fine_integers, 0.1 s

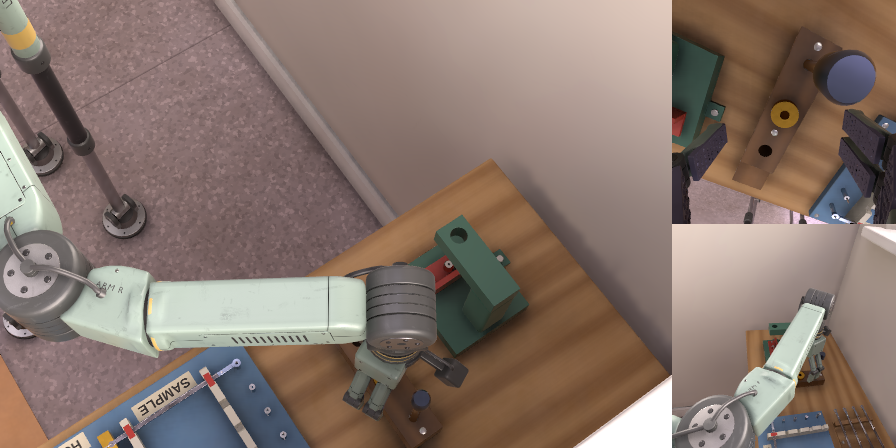R 860 76 92, 0 1 -100, 16 -99 -1, 100. Camera 981 -176 1218, -24 29 -93, 77 64 0
86029,7602,9204,-31207,-2503,57,9987

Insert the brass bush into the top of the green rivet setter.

86032,7606,8804,-31278,-2509,-22,5988
